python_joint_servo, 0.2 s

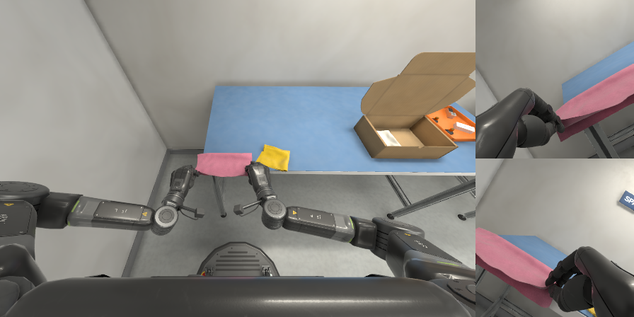R joints 30 36 -79 116 -44 -65 95, 429 -45 819, 62 20 -76, 76 7 65, 0, tips 13 46 122, 22 53 125, 4 55 126, -13 55 121, -28 55 109. L joints 60 53 -118 121 -45 -76 125, 416 172 816, 64 -16 -76, -77 0 -64, 0, tips 13 -58 119, 21 -45 123, 3 -53 126, -13 -55 122, -29 -57 110. Torso joints 300. Base. Head 0 52. Camera 83 1 1382, 59 0 -81, 0 -100 0
right.servo_j([0.520, 0.622, -1.386, 2.018, -0.776, -1.129, 1.660])
right.gripper.move(0.000)
right.move_thumb(0.013, 0.046, 0.122)
right.move_index(0.022, 0.053, 0.125)
right.move_middle(0.004, 0.055, 0.126)
right.move_ring(-0.013, 0.055, 0.121)
right.move_little(-0.028, 0.055, 0.109)
left.servo_j([1.042, 0.918, -2.065, 2.117, -0.781, -1.329, 2.176])
left.gripper.move(0.000)
left.move_thumb(0.013, -0.058, 0.119)
left.move_index(0.021, -0.045, 0.123)
left.move_middle(0.003, -0.053, 0.126)
left.move_ring(-0.013, -0.055, 0.122)
left.move_little(-0.029, -0.057, 0.110)
torso.move(0.300)
base.move(0.000, 0.000, 0.000)
head.move(-0.001, 0.901)

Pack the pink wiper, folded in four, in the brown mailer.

right.gripper.move(0.024)
right.move_thumb(0.015, 0.026, 0.125)
right.move_index(0.020, 0.067, 0.125)
right.move_middle(0.005, 0.066, 0.126)
right.move_ring(-0.013, 0.064, 0.122)
right.move_little(-0.028, 0.066, 0.109)
left.gripper.move(0.023)
left.move_thumb(0.015, -0.025, 0.124)
left.move_index(0.022, -0.066, 0.125)
left.move_middle(0.004, -0.063, 0.126)
left.move_ring(-0.013, -0.064, 0.122)
left.move_little(-0.028, -0.064, 0.110)
